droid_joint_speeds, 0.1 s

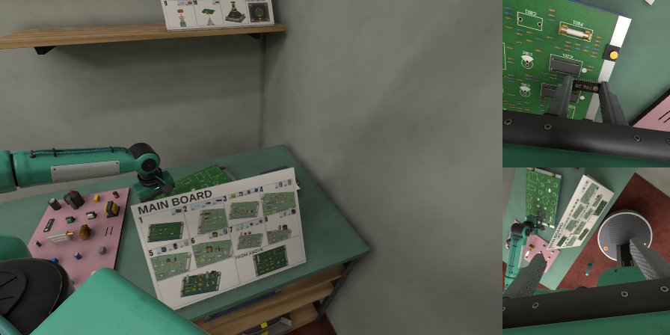R joints 146 4 -94 60 -38 104 -111, 460 75 1498, 8 18 -98, -4 -98 -19, 110. L joints 77 88 -99 110 82 -70 -91, 430 537 849, 0 0 -100, -92 40 0, 35. Torso joints 640. Base. Camera 131 41 1440, 68 35 -65, 45 -89 0

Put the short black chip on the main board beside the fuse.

[-0.02, 0.03, -0.01, 0.08, -0.01, -0.05, 0.02, 0.00, 0.40, -0.26, -0.49, -0.09, -0.02, 0.08, 0.19, 0.78, 0.020, 0.000, 0.000, 0.00]
